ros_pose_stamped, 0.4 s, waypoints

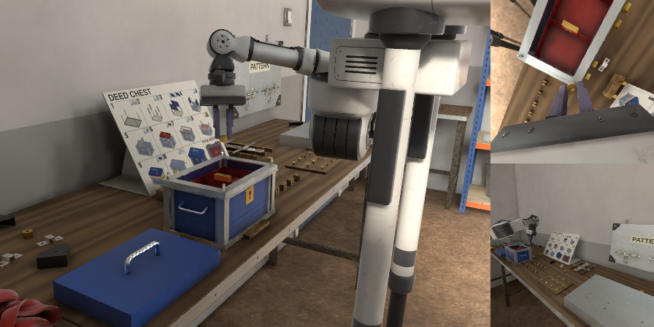R 577 -110 183, -17 19 -97, 76 65 0, 19. Base. Camera -33 864 445, 47 -84 -28, -87 -49 2
pose: {position: {x: 0.5768, y: -0.1096, z: 0.1833}, orientation: {x: -0.414, y: -0.901, z: -0.053, w: 0.116}}
gripper: {position: 0.0188}
base: {forward: 0.0000, left: 0.0000, turn_left: 0.000}

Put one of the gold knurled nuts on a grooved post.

pose: {position: {x: 0.5785, y: -0.1090, z: 0.1787}, orientation: {x: -0.414, y: -0.901, z: -0.053, w: 0.116}}
gripper: {position: 0.0000}
base: {forward: 0.0000, left: 0.0001, turn_left: 0.000}
